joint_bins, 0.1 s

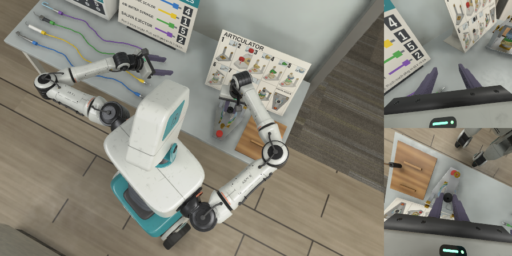R joints 104 7 -97 77 -75 87 -146, 474 18 154, 0 0 -100, -58 82 0, 28. L joints 106 116 -114 134 -106 38 6, 416 385 127, 73 -22 -64, -29 -96 0, 68. Torso joints 382. Base. Camera -90 -255 1426, 28 24 -93, 74 -67 5

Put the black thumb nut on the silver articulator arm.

127 128 128 128 127 127 128 1 128 128 128 128 128 128 128 136 128 128 128 128
